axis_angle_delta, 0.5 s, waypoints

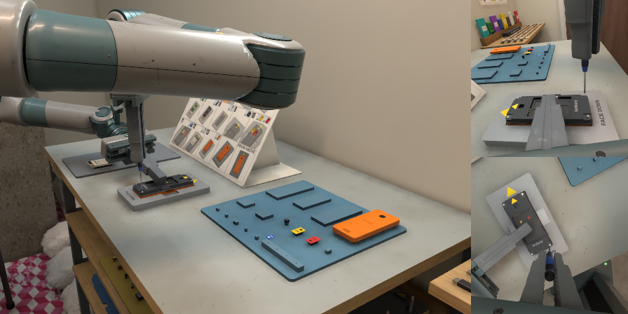R 441 -216 116, 0 0 -100, -89 -45 0, 12. L 505 -216 40, -27 -90 -33, -96 29 0, 0. Base. Camera -183 -811 402, 82 47 -33, 50 -87 0

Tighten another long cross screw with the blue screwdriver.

right position: -0.1 -0.2 0.0; rotation: 0.00 0.00 1.00 71.6; gripper: 0.0
left position: 0.0 0.0 0.0
base: 0.0 0.0 0.0
